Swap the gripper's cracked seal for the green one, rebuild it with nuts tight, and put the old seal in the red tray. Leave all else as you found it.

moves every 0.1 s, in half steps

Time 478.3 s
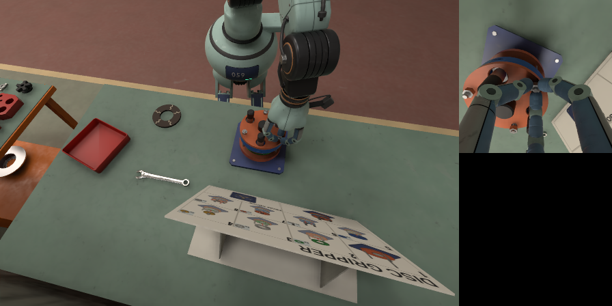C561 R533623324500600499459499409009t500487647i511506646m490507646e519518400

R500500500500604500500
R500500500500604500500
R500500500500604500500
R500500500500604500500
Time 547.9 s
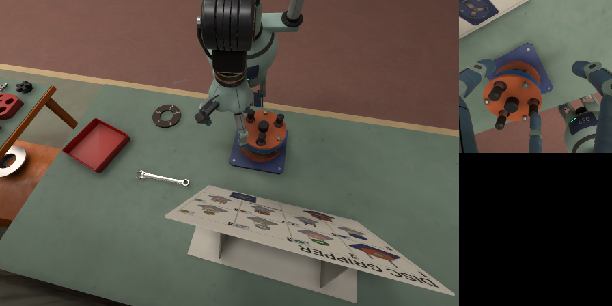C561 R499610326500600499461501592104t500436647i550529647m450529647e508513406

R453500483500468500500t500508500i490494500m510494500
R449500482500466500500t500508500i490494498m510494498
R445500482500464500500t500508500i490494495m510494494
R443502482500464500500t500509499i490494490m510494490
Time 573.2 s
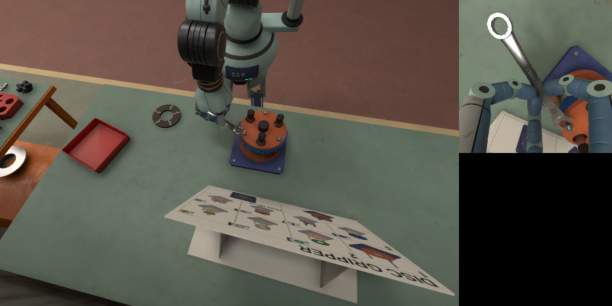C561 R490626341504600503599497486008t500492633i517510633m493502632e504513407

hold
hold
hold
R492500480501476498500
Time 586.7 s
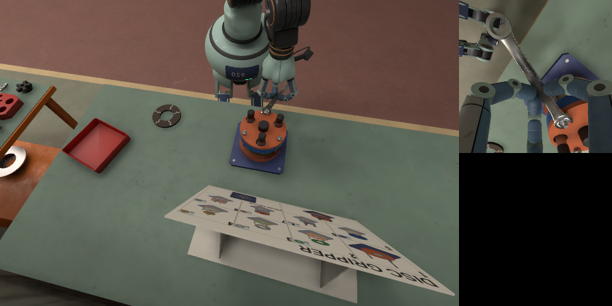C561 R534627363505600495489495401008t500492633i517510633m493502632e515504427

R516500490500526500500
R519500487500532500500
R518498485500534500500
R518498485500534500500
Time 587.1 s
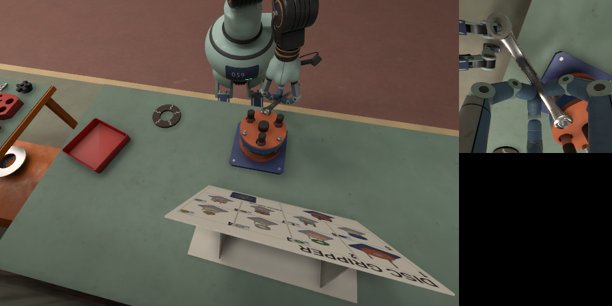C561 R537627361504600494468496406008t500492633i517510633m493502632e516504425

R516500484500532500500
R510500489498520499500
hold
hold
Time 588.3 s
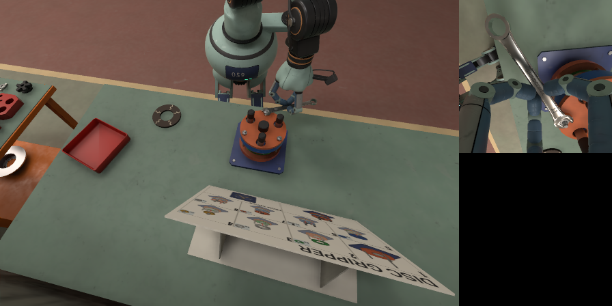C561 R542627354501600493426496432008t500492633i517510633m493502632e519507419

hold
R501498498497494501500
R499498502497488501500
R496500505500486500500
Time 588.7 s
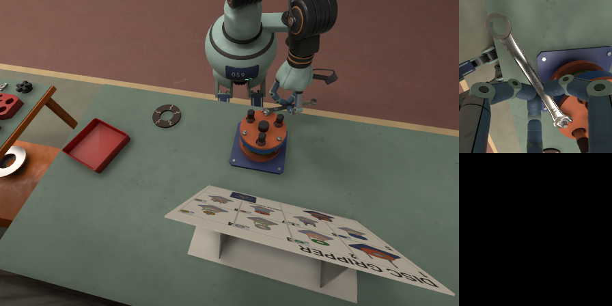C561 R542627354501600492429495430008t500492633i517510633m493502632e519506420

R496500505500488500500
R497500503500492500500
hold
hold
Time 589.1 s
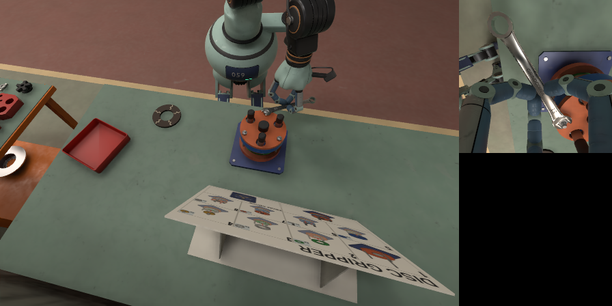C561 R542627355502600492433495426008t500492633i517510633m493502632e519506421

R505500504
R512500508
R516498509
R516498509
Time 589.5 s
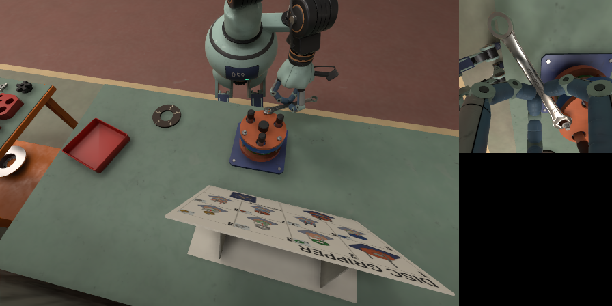C561 R544627356502600492433495426008t500492633i517510633m493502632e519506421

R514498509
R512496508
R509498505
hold
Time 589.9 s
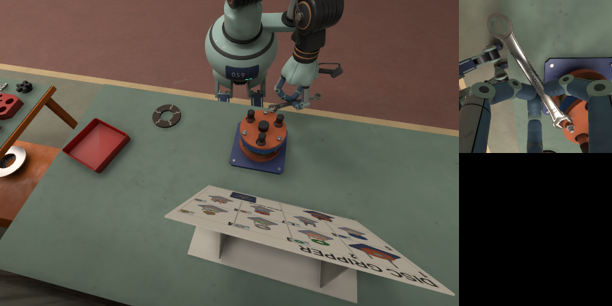C561 R547626358502600492433495426008t500492633i517510633m493502632e519506422

R500500500
hold
hold
hold
R488500517497476501500
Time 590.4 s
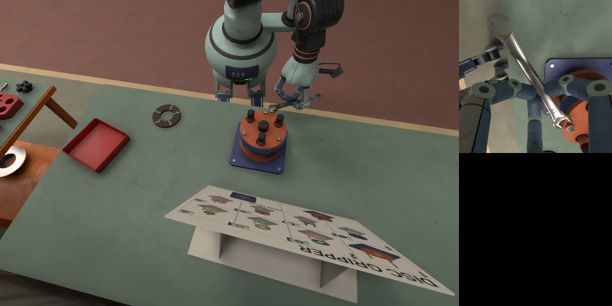C561 R547626358502600492435495424008t500492633i517510633m493502632e519506422

R477500533496454501500
R471498537496444501500
R469498532498444499500
R466500529500444500500
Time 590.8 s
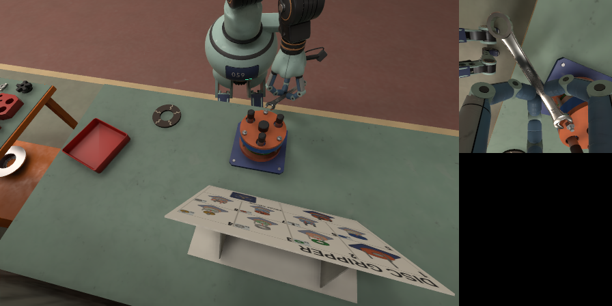C561 R540626366505599491471493405008t500492633i517510633m493502632e516503429

R462500526502444501500
R460500521500442500500
R457500516500444500500
R456500511499444502500
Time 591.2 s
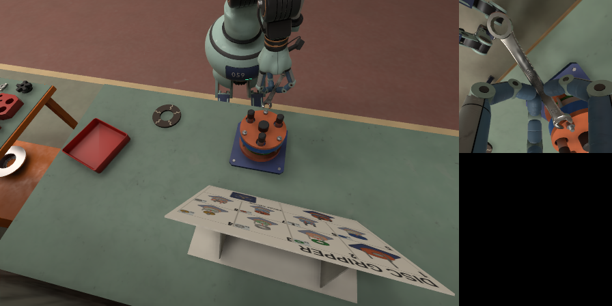C561 R531626370508599493513492401008t500492633i517510633m493502632e513502433

R460500508501446503500
R474500502502466501500
hold
R500500500
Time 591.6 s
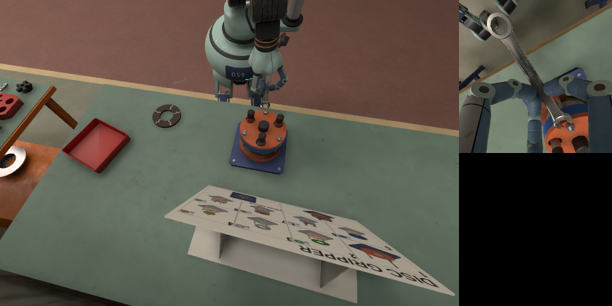C561 R527626371509599496532493406008t500492633i517510633m493502632e513501433

hold
hold
R499500496499498502500
R499502491501496504500
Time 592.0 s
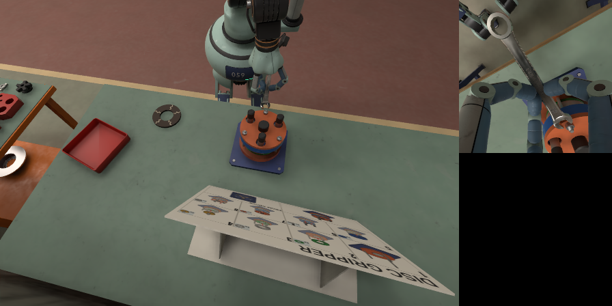C561 R527626370508600495533493406008t500492633i517510633m493502632e513501433

R499502491
R499502491
R499500489
R501500490
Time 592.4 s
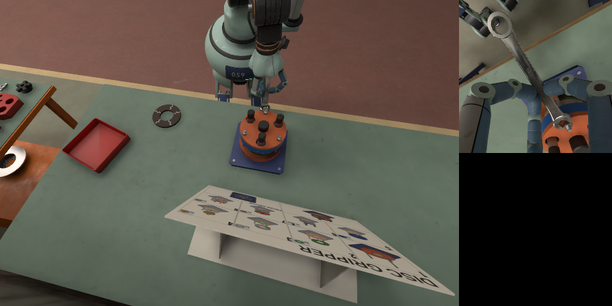C561 R526627368507600496534494406007t500492633i517510633m493502632e513502431

R500500494
hold
hold
hold
R501498496
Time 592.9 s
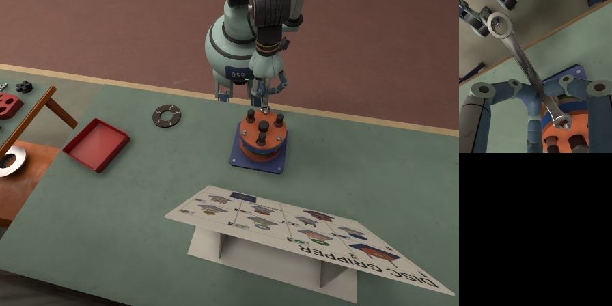C561 R526627368507600496534494406007t500492633i517510633m493502632e513502430

R501498490
R502500488
R502500488500502500500
R509500492500514500500
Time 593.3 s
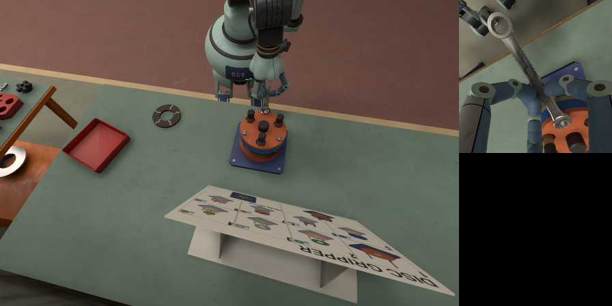C561 R527627365507600496532494405007t500492633i517510633m493502632e513503429

R518500497500528500500
R522500497498534499500
R522500497498534499500
R523498493500534500500
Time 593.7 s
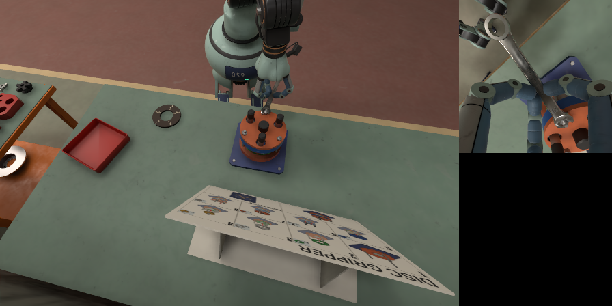C561 R531627364506600494508494401008t500492633i517510633m493502632e514503428

R523500493500532500500
R516500495498520499500
hold
R505498497500502500500
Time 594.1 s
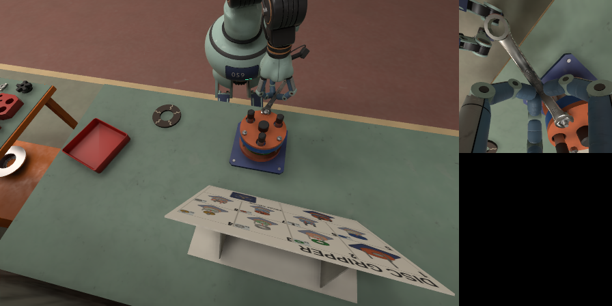C561 R533627364505600493496493400008t500492633i517510633m493503632e515503428

hold
R505500497
R505500497500502500500
R510500495500510500500
R515500492498520499500
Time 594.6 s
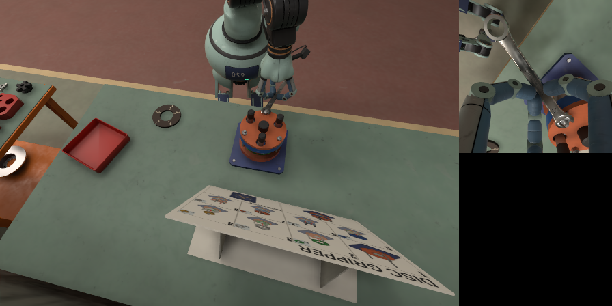C561 R533627364505600494493494400008t500492633i517510633m493502632e515503427

R518500489498524499500
R518498489500524500500
R519498487500526500500
R517500487498524499500
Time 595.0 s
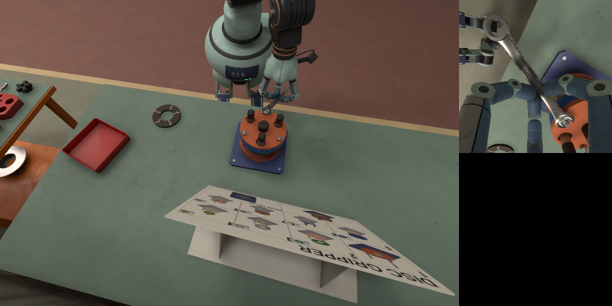C561 R535627362504600493478494403008t500492633i517510633m493502632e516504426

R514500490498514499500
hold
hold
R509498492500510500500
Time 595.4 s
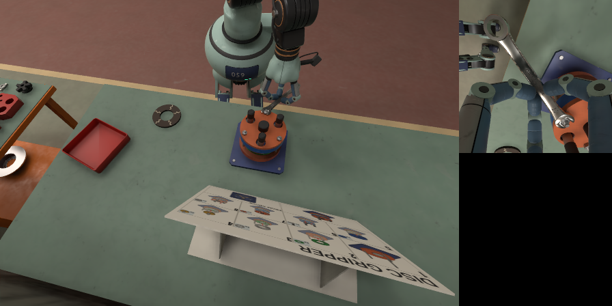C561 R537627361504600492469494405008t500492633i517510633m493503632e516504426

R513498487500518500500
R515500486498520499500
R516500484498522499500
R514498483500522500500
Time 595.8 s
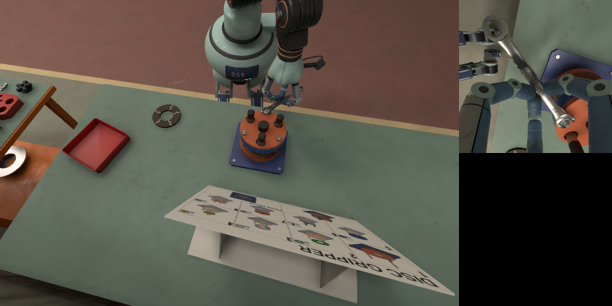C561 R538627360503600492458494410008t500492633i517509633m493503632e517504424

R514498483499520502500
hold
R507500490498504499500
hold
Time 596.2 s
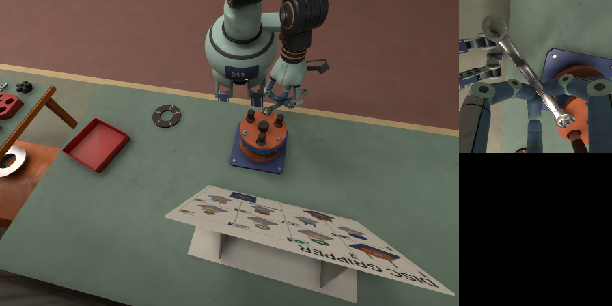C561 R539627359502600492448494415008t500492633i517509633m493502632e517505423

hold
R508498488500510500500
R512498483498518499500
R513498479498520499500
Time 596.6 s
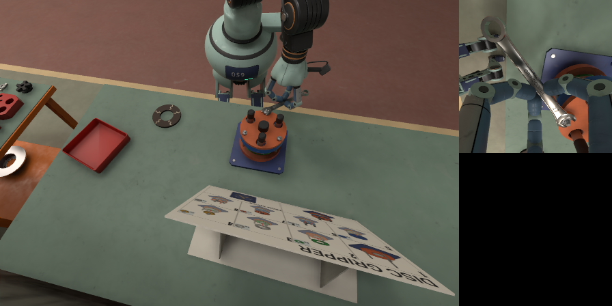C561 R540627358502600492443494418008t500491633i517509633m493502632e518505423

R512500481498518499500
R509500484498512499500
hold
hold
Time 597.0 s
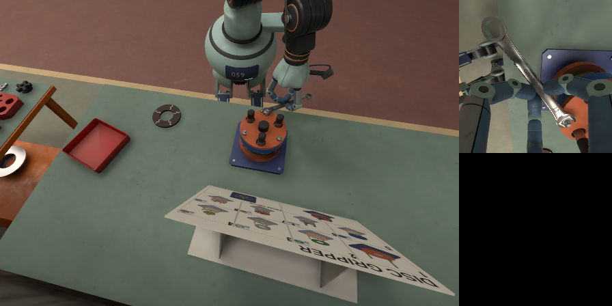C561 R541627357501600492436494423008t500491633i517509633m493502632e518506422

R507498485500508500500
R510498482500514500500
R511498478497516501500
R509498480497516501500
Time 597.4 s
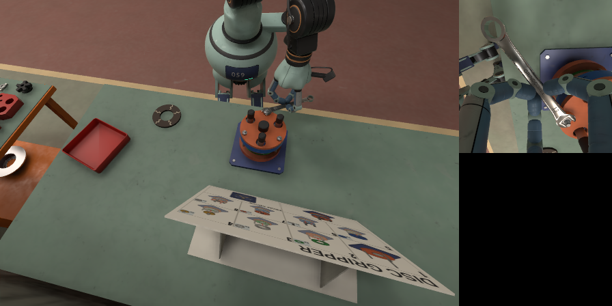C561 R542627356500600492430494429008t500491633i517509633m493502632e519506420

R507498483498510499500
hold
hold
R503498490498496499500
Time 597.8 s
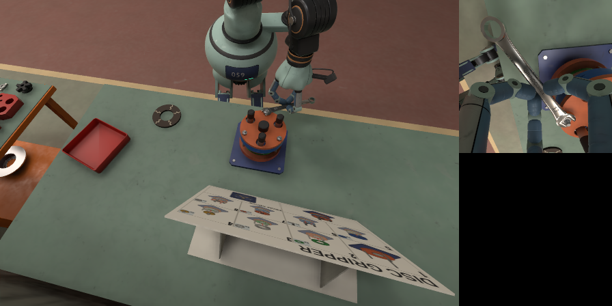C561 R542627355500600492427494432008t500491633i518509633m493502632e519506420

R502498494500490500500
R501500498500486500500
R499500502500486500500
R497498503500486500500
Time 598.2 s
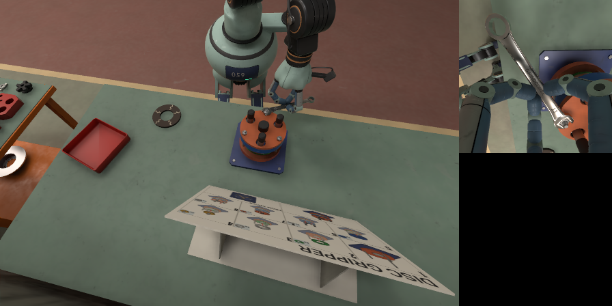C561 R542627355501600492434494425008t500492633i517510633m493502632e519506421

R496498505500486500500
R497500503500490500500
hold
hold
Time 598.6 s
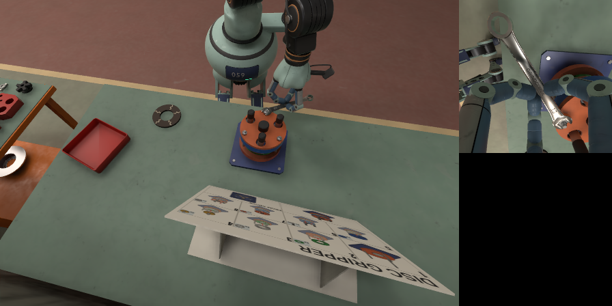C561 R541627356501600492439494421008t500492633i517510633m493502632e518506421

hold
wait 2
R498498499
hold
Rm505499497
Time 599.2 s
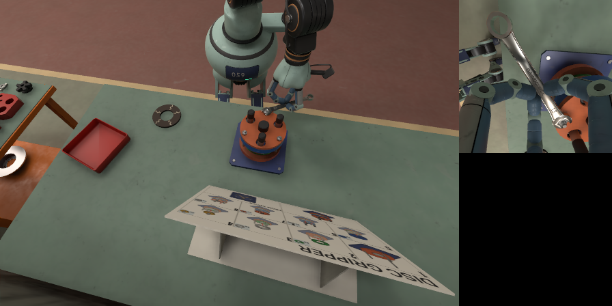C561 R541627356501600492439494421007t500492633i517510633m493502632e518506422

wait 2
R503500503
R510500507
R513500511
R515500511
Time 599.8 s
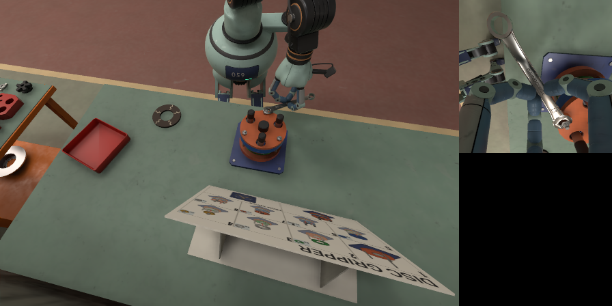C561 R542627357501600492439494421007t500492633i517510633m493502632e518505422

R513498511
R514496509
hold
hold
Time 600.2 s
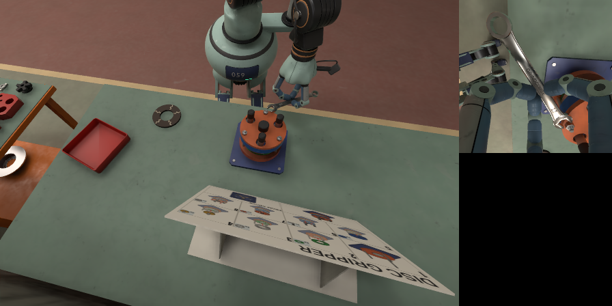C561 R546626359501600492439494421007t500492633i517510633m493502632e519505423

hold
R499474502498500499500
R501450498496500499500
R508440482496504499500
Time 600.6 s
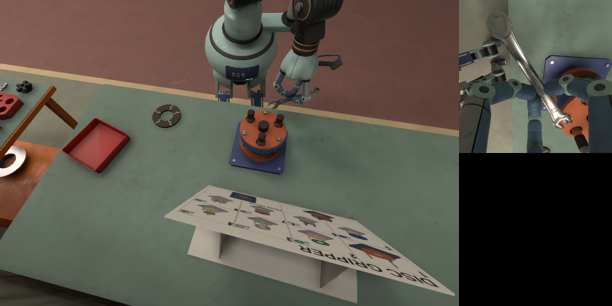C561 R546621359502600490439493421007t500492633i517510633m493502632e517504427

R515444459498508499500
R525466430500516500500
R532488407500526500500
R535506404500528500500
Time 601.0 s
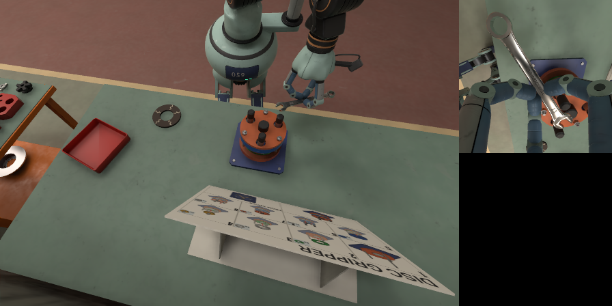C561 R550613345501599490430493429007t500492633i517510633m493502632e520506420

R533516412500524500500
R521536440500514500500
R510552470
R503552490
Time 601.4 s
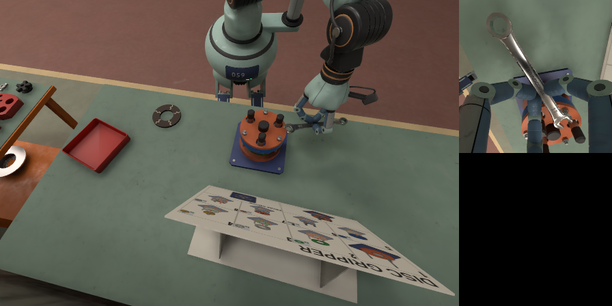C561 R555620332500600491422494438007t500492633i517510633m493502632e526514407

R501544498
R499526502
hold
hold
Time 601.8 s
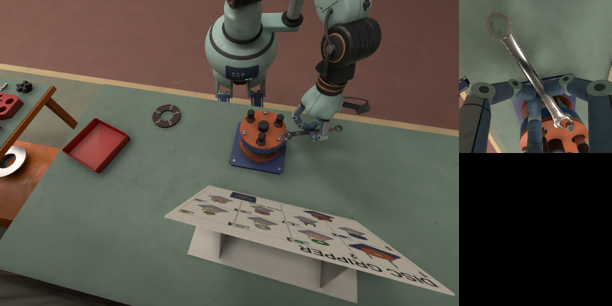C561 R555626331500599490422494438007t500492633i517510633m493502632e527516404

hold
R496500499
R494500500498498499500
R492500499
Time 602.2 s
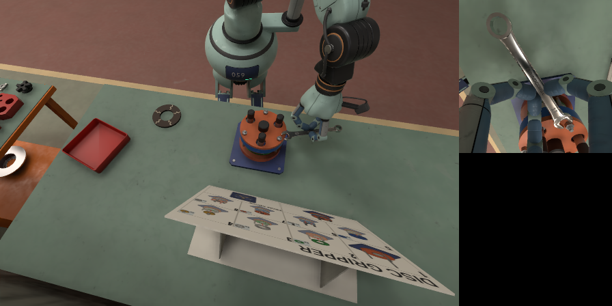C561 R554626331500599489423493437007t500492633i517510633m493502632e526516405

R490500497
R491500495
R493500496
hold
